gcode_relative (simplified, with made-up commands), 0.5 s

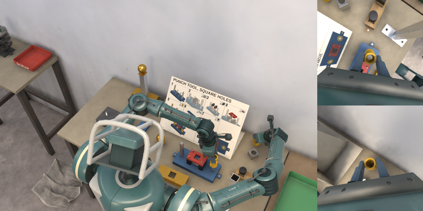R 668 -307 74, 43 44 -78, 71 -70 0, 34. L 399 -181 146, 7 -24 -97, -97 -25 -1, 34. Base. Camera -396 -442 1429, 55 38 -75, 52 -85 -5

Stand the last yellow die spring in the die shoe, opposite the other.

T1 G91 G1 X0.0 Y0.0 Z0.0 A0.0 B0.0 C0.0 S0.2
T2 G91 G1 X0.4 Y0.1 Z-46.6 A0.0 B0.0 C0.0 S0.0
